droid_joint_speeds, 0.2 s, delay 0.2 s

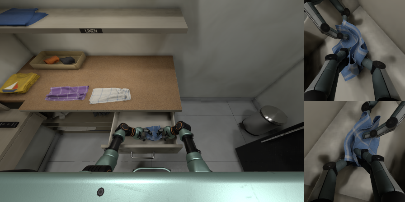R joints 1 -6 68 30 -66 -50, 407 -61 635, 8 55 -83, 77 50 41, 0, tips 0 -9 146, 12 6 148, -12 5 147. L joints 5 -5 56 48 -64 -61, 407 17 634, 8 -73 -68, -76 39 -51, 0, tips 0 9 147, 12 -7 149, -12 -5 147. Torso joints 741. Base. Head 0 55. Camera 124 0 1492, 57 0 -82, 0 -100 0

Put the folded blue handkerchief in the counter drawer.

[0.00, 0.00, -0.01, 0.00, 0.01, 0.00, 1.00, 0.000, 0.000, 0.000, 0.000, 0.000, 0.000, 0.000, 0.000, 0.000, 0.01, 0.00, -0.02, 0.01, 0.01, -0.01, 1.00, 0.000, 0.000, 0.000, 0.000, 0.000, 0.000, 0.000, 0.000, 0.000, 0.000, 0.000, 0.000, 0.00, 0.00, 0.00]
